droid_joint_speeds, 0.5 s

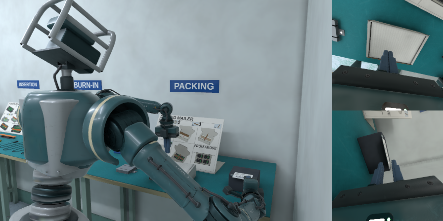R joints 9 55 -26 79 13 26 -49, 566 -382 73, 91 41 1, -1 0 100, 22. L joints 97 8 -104 67 -78 79 72, 537 12 137, 0 -2 -100, 27 -96 2, 0. Torso joints 434. Base. Camera -351 -694 493, 77 62 -14, 63 -78 -1

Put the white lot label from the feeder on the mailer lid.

[0.14, -0.05, -0.09, -0.08, -0.05, -0.03, 0.04, 0.80, 0.00, 0.00, 0.00, 0.01, 0.00, 0.00, 0.00, 0.95, 0.000, 0.000, 0.000, 0.000]
